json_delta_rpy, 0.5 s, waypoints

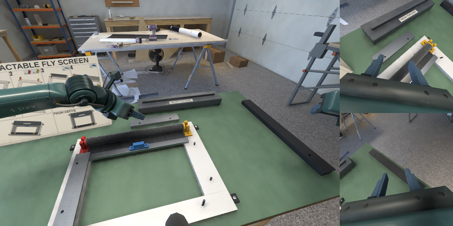R 455 -420 201, 69 -32 -65, -42 -91 1, 44. L 542 151 116, 54 -41 -73, -60 -80 0, 64. Base. Head 2 38. Camera 116 4 449, 79 3 -61, 4 -100 0

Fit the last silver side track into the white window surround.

{"right": {"position": {"x": -0.5, "y": 0.8, "z": 0.2}, "rotation": {"roll": 0.0, "pitch": -0.1, "yaw": 0.5}}, "left": {"position": {"x": 51.2, "y": -28.0, "z": 0.0}, "rotation": {"roll": 0.1, "pitch": 0.1, "yaw": -16.2}, "grip": 0.61}, "base": {"forward": 0.1, "left": 0.1, "turn_left": 0.0}}
